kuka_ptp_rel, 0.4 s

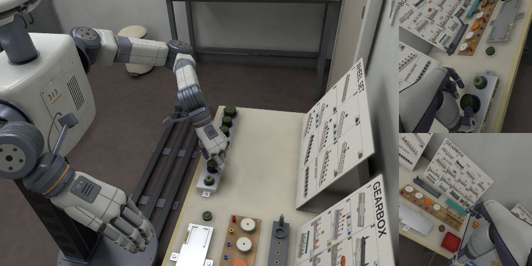R joints 3 112 17 119 98 -65 37, 460 -362 336, 0 0 -100, 100 0 0, 96, tips 15 -12 123, 21 106 124, 4 106 125, -13 107 122, -28 104 102. L joints 57 41 -70 113 48 -65 31, 513 70 52, 0 0 -100, -78 63 0, 25, tips 16 -19 107, 18 -75 108, 7 -43 73, -10 -41 64, -21 -39 57. Torso joints 656. Base. Camera 747 -654 872, -26 70 -67, 96 26 -9

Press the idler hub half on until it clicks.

R: PTP_REL {A1 0.13, A2 0.00, A3 -0.02, A4 0.19, A5 -0.06, A6 -0.05, A7 0.17}
L: PTP_REL {A1 0.35, A2 -13.53, A3 -2.29, A4 -6.33, A5 -9.69, A6 -6.66, A7 11.67}
L: GRIP(17.3)
L: SET_thumb({thumb_x 0.4, thumb_y -6.2, thumb_z -1.3})
L: SET_index({index_x 0.3, index_y 7.1, index_z -0.5})
L: SET_middle({middle_x 0.0, middle_y 0.1, middle_z -1.2})
L: SET_ring({ring_x 0.1, ring_y 0.2, ring_z -0.5})
L: SET_little({little_x -0.2, little_y 0.0, little_z -0.1})
